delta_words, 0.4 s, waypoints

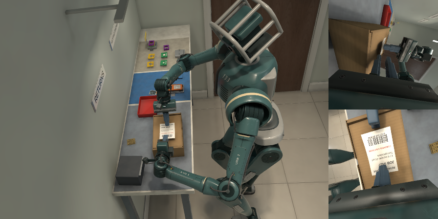R -146 1198 1113, 0 94 -35, -100 0 0, 0. L -151 1185 998, 8 22 97, 1 -98 22, 14. Base. Camera 1285, -9 70 71, 99 13 0

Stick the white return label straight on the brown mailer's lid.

R up 9 near 5 tipright 1 L right 5 up 32 near 48 tipaway 0 close 1 B500500500
